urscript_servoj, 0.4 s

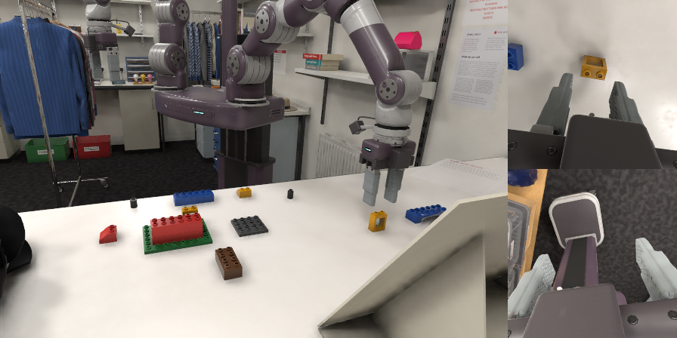R joints -4 -13 15 124 0 53 4, 305 -170 270, 0 0 -100, 0 -100 0, 94. L joints 77 47 9 84 0 40 -18, 162 648 75, 0 0 -100, 86 -51 0, 44. Torso joints 846. Base. Camera 827 843 364, -73 -59 -34, -64 77 3
servoj([-0.0694, -0.2184, 0.2682, 2.1645, 0.0007, 0.9280, 0.0690]) # right
rq_move(0) # right
servoj([1.3506, 0.8258, 0.1489, 1.4665, -0.0033, 0.6968, -0.3136]) # left
rq_move(136) # left
set_torso([0.846])
set_base([0.000, 0.000, 0.0000])

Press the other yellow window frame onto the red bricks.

servoj([-0.0676, -0.2188, 0.2683, 2.1651, 0.0011, 0.9276, 0.0670]) # right
servoj([1.3461, 0.9041, 0.1622, 1.4140, -0.0036, 0.6593, -0.3002]) # left
